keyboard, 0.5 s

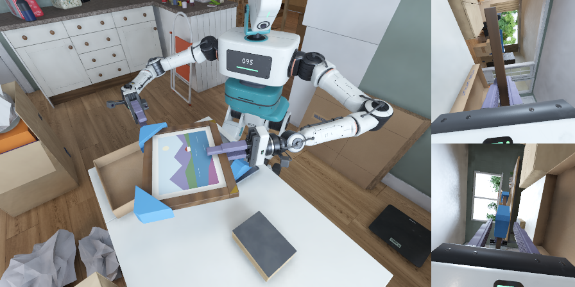R -261 464 568, 48 -1 -88, 2 100 0, 60. L -29 460 424, -98 -1 -20, 1 -100 -1, 20. Base. Camera 675, -2 70 72, 100 3 0

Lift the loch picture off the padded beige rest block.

R> d85 r2 w14 e13 L> x20
